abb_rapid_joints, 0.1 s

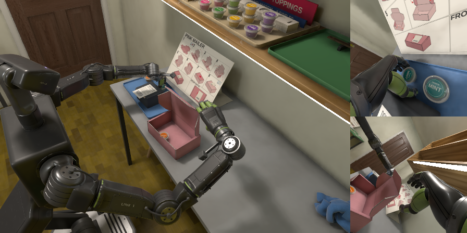R joints 58 29 -16 67 114 -80 -77, 592 -153 1052, 34 72 -61, -12 68 72, 68, tips 15 5 124, 21 88 125, 4 88 125, -13 89 122, -27 89 109. L joints 79 32 -84 50 43 -70 74, 690 370 826, 3 5 -100, -68 -73 -6, 70, tips 15 -4 124, 21 -89 125, 4 -89 125, -13 -90 122, -27 -91 108. Torso joints 345. Base. Camera 89 -751 1775, 38 62 -68, 85 -52 0
T_ROB_R: MoveAbsJ [57.8,28.8,-16.2,67.2,114.3,-79.6,-77.3], vmax, fine, tool0;
T_ROB_R: g_MoveTo 68.0;
T_ROB_R: Set_thumb [14.8,5.1,124.0];
T_ROB_R: Set_index [21.4,88.1,125.2];
T_ROB_R: Set_middle [3.6,88.1,124.9];
T_ROB_R: Set_ring [-12.5,88.7,121.5];
T_ROB_R: Set_little [-27.2,89.1,109.2];
T_ROB_L: MoveAbsJ [78.6,31.5,-83.6,50.3,43.1,-69.9,74.4], vmax, fine, tool0;
T_ROB_L: g_MoveTo 69.8;
T_ROB_L: Set_thumb [15.3,-4.4,124.1];
T_ROB_L: Set_index [20.6,-89.2,124.8];
T_ROB_L: Set_middle [4.2,-89.3,125.0];
T_ROB_L: Set_ring [-12.7,-89.6,121.6];
T_ROB_L: Set_little [-27.1,-91.2,108.3];
Set_torso [345.2];
Set_base [0.0,0.0,0.0];

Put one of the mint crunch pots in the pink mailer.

T_ROB_R: g_MoveTo 68.3;
T_ROB_R: Set_thumb [14.9,5.0,123.9];
T_ROB_R: Set_index [21.4,88.3,125.1];
T_ROB_R: Set_middle [3.6,88.3,124.9];
T_ROB_R: Set_ring [-12.5,88.9,121.5];
T_ROB_R: Set_little [-27.7,90.8,109.1];
T_ROB_L: MoveAbsJ [78.6,31.6,-83.6,50.3,43.1,-69.9,74.4], vmax, fine, tool0;
T_ROB_L: g_MoveTo 66.3;
T_ROB_L: Set_thumb [15.3,-8.3,124.1];
T_ROB_L: Set_index [20.6,-85.3,124.8];
T_ROB_L: Set_middle [4.2,-86.4,125.0];
T_ROB_L: Set_ring [-12.7,-86.6,121.6];
T_ROB_L: Set_little [-27.1,-88.2,108.8];
